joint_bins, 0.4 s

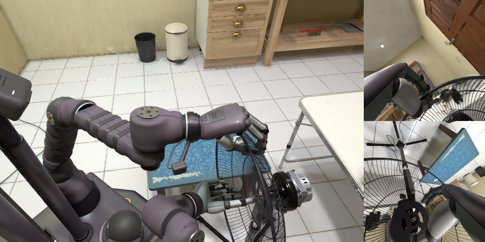R joints -43 -74 -16 127 111 -74 70, 281 -479 801, 73 -68 -2, 44 49 -75, 76, tips 15 -4 140, 24 88 141, 7 88 140, -9 32 70, -22 32 62. L joints -70 39 21 69 -92 42 79, 295 -479 997, 49 -57 -66, -44 49 -75, 0, tips 16 -27 138, 22 -38 139, 6 -37 137, -9 -37 58, -23 -35 52. Torso joints 43. Camera -80 -558 1406, 57 45 -69, 61 -79 -2

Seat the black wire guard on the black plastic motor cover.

123 128 118 122 124 135 127 171 128 128 128 128 128 128 128 128 128 128 128 128 128 128 128 129 137 128 114 131 126 120 0 128 128 128 128 128 128 128 128 128 128 128 128 128 128 128 128
